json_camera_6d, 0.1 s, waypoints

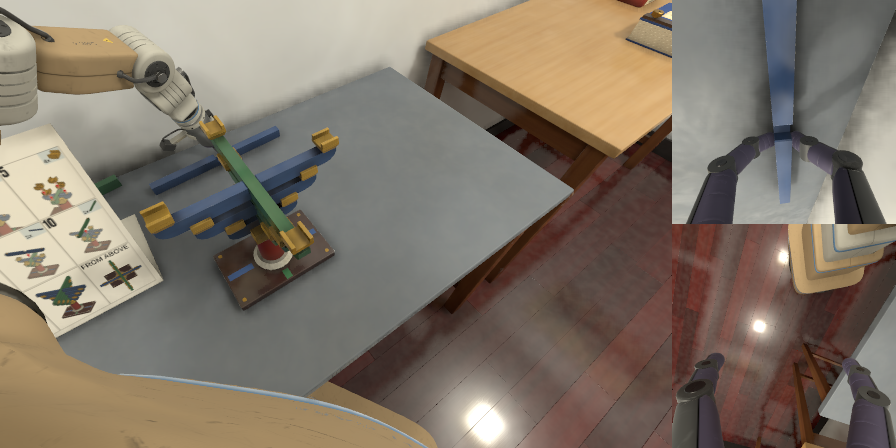R 458 104 278, 0 58 82, -82 -47 33, 126, tips 0 -74 146, 0 74 147. L -269 -172 784, 11 27 96, -62 -73 28, 12, tips 0 13 145, 0 -15 146. Base. Head 23 54. Camera 561, 0 -58 -82
{"right": {"position": [0.458, 0.104, 0.278], "rotation": [-0.575, 0.668, -0.472, -0.818, -0.468, 0.334], "gripper": 0.126, "thumb": [0.000, -0.074, 0.146], "index": [0.000, 0.074, 0.147]}, "left": {"position": [-0.269, -0.172, 0.784], "rotation": [-0.776, 0.626, -0.081, -0.621, -0.733, 0.278], "gripper": 0.012, "thumb": [0.000, 0.013, 0.145], "index": [0.000, -0.015, 0.146]}, "base": [0.000, 0.000, 0.000], "head": [0.398, 0.951]}

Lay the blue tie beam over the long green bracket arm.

{"right": {"position": [0.458, 0.104, 0.278], "rotation": [-0.575, 0.668, -0.472, -0.818, -0.468, 0.334], "gripper": 0.126, "thumb": [0.000, -0.074, 0.146], "index": [0.000, 0.074, 0.147]}, "left": {"position": [-0.270, -0.173, 0.783], "rotation": [-0.778, 0.623, -0.084, -0.618, -0.734, 0.282], "gripper": 0.001, "thumb": [0.000, -0.015, 0.129], "index": [0.000, 0.026, 0.120]}, "base": [0.001, 0.000, 0.000], "head": [0.398, 0.951]}
